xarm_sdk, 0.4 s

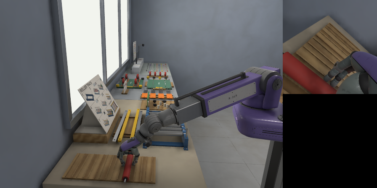R 625 346 32, 0 -1 -100, 97 22 0, 32, tips 15 24 122, 24 71 123, 7 70 123, -8 32 78, -18 32 70. Base. Camera 326 1148 633, 27 -92 -29, -96 -29 1
arm.set_servo_cartesian([625.0, 346.4, 32.0, -179.7, 0.3, 102.9])
arm.set_gripper_position(293)
arm.move_thumb(14.9, 23.6, 121.8)
arm.move_index(24.1, 71.0, 122.9)
arm.move_middle(6.6, 70.4, 122.7)
arm.move_ring(-8.3, 31.8, 78.5)
arm.move_little(-18.2, 32.4, 70.5)
base.move(0.0, 0.0, 0.0)

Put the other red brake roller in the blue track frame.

arm.set_servo_cartesian([625.1, 346.0, 25.5, -179.7, 0.3, 103.0])
arm.set_gripper_position(113)
arm.move_thumb(15.8, 33.0, 120.3)
arm.move_index(23.3, 63.6, 122.3)
arm.move_middle(5.7, 65.0, 122.1)
arm.move_ring(-8.3, 30.8, 76.4)
arm.move_little(-18.2, 32.4, 69.5)
base.move(0.0, 0.1, 0.0)
